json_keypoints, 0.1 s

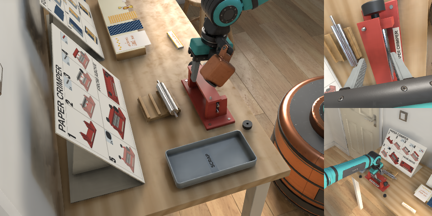R 681 -88 98, 19 -3 -98, -97 14 -20, 51. Camera 1067 576 765, -24 -65 -72, -91 42 -7
{"arm": {"points": [657.9, -83.7, 215.9, 715.6, -92.7, 105.2, 646.4, -82.6, 91.2]}}

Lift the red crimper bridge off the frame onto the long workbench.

{"arm": {"points": [659.3, -83.9, 206.3, 717.3, -92.2, 95.7, 648.1, -82.5, 81.6]}}
